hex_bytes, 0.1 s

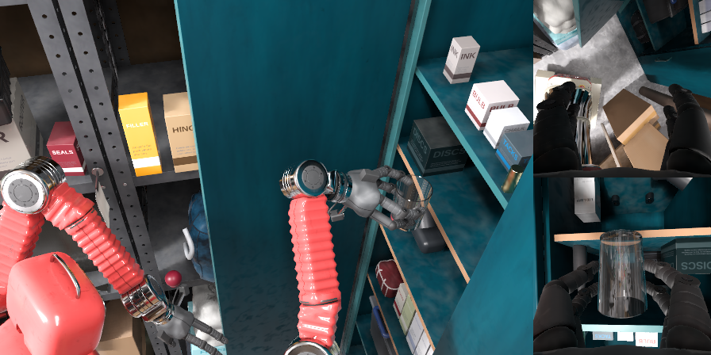R 277 797 690, 91 40 12, -14 0 99, 57, tips 19 -37 147, 18 36 146, -18 38 146, -18 -39 146. L -182 1227 602, 42 91 -1, 84 -39 -38, 126, tips 18 74 147, 18 -74 147, -18 -74 147, -18 74 147. Camera 2084, -1 72 69, 100 1 0

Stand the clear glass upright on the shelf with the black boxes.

7AC7FC8EF7FF8097FBAA1800800800800800800800800800800800800800800800800800800000800800800800800800800800800800800800
